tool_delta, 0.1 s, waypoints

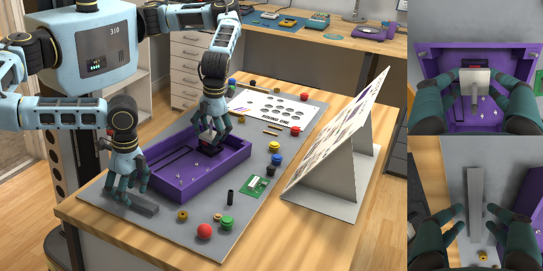R -163 638 776, 0 100 0, 51 0 86, 40, tips 19 -28 131, 19 28 131, -19 28 131, -19 -28 131. L 41 610 1011, -1 100 0, 75 1 -66, 43, tips 19 29 130, 19 -30 131, -19 -30 131, -19 29 131. Base. Camera 679, 2 52 86, 100 -3 0

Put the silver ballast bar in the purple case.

R500500514499500500477t500513500i500488500m500488500r500512500 L500500514498501498486t500469487i500548474m500548474r500453474 B500500500
